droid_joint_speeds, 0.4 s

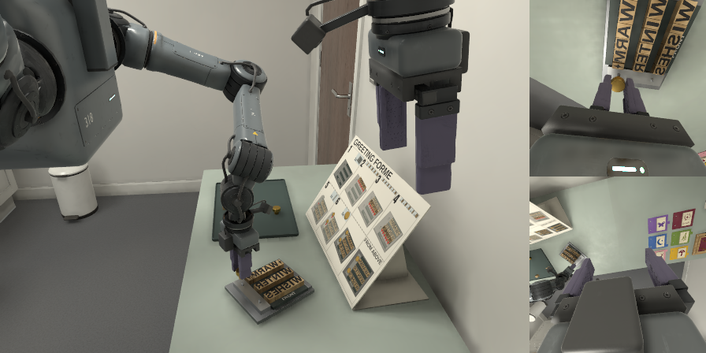R joints -26 141 33 97 -70 37 134, 512 -358 532, 15 -1 -99, -1 -100 1, 94. L joints 69 15 -109 102 -70 -25 27, 321 35 73, 0 0 -100, 51 -86 0, 24. Torso joints 699. Base. Camera 348 -714 697, 4 89 -45, 100 -6 -2

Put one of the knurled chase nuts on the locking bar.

[0.00, 0.00, 0.00, 0.00, 0.00, 0.00, 0.00, 0.00, -0.04, -0.02, -0.01, -0.07, 0.04, -0.02, -0.05, 1.00, 0.000, 0.000, 0.000, 0.000]
